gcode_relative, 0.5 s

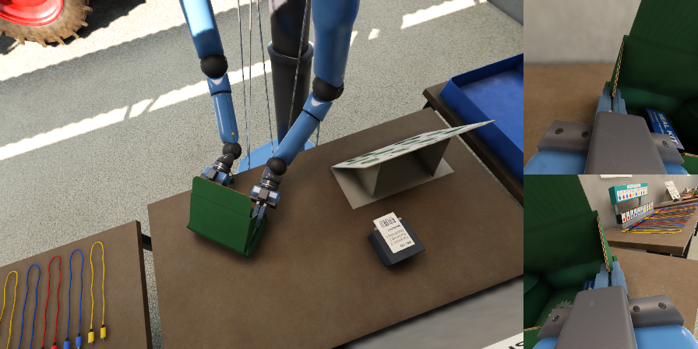R 527 14 906, 99 11 -6, 11 -99 -5, 9. L 494 224 906, 97 22 -6, 22 -97 4, 6. Base. Camera 617 442 1717, -32 -33 -89, -55 83 -11

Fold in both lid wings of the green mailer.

T1 G91 G1 X-39.2 Y-15.6 Z41.8 A-7.6 B3.3 C2.3 S53.6
T2 G91 G1 X0.0 Y0.0 Z0.0 A0.0 B0.0 C0.0 S3.6
